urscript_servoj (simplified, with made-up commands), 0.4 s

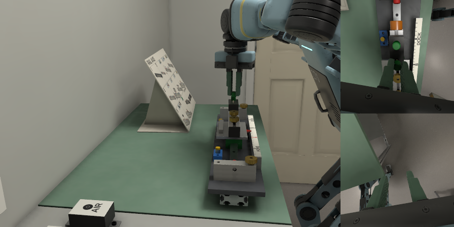R joints 121 79 -72 123 -76 109 55, 370 -380 1067, 0 0 -100, -13 -99 0, 36. L joints 148 52 -110 122 -70 86 -39, 411 229 1040, 0 0 -100, -97 25 0, 13. Torso joints 417. Base. Camera 425 1235 1268, 17 -94 -28, -98 -17 -3
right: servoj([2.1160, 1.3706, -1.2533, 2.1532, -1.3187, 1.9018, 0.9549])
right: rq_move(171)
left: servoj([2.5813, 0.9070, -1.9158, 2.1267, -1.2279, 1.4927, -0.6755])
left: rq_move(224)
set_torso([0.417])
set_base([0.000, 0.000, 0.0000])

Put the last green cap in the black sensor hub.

left: servoj([2.5649, 0.9119, -1.9216, 2.1310, -1.2444, 1.4790, -0.6755])
left: rq_move(255)
